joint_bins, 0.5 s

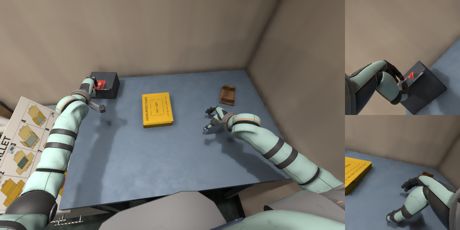R joints -4 43 -14 123 32 -65 95, 417 -280 829, 26 43 -86, 86 -52 0, 70, tips 13 -2 104, 18 81 105, 3 81 105. L joints 37 10 -12 70 12 -29 21, 680 133 865, 56 -12 -82, -80 17 -58, 4, tips 15 -27 90, 15 -51 92, 5 -36 62. Torso joints 273. Base. Head -17 50. Camera 113 -23 1390, 54 -19 -82, -29 -96 3

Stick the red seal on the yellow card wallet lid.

128 128 128 128 128 128 128 222 128 128 128 128 128 128 128 128 128 128 128 128 128 128 128 128 0 128 125 127 128 131 127 128 128 127 128 128 128 128 128 128
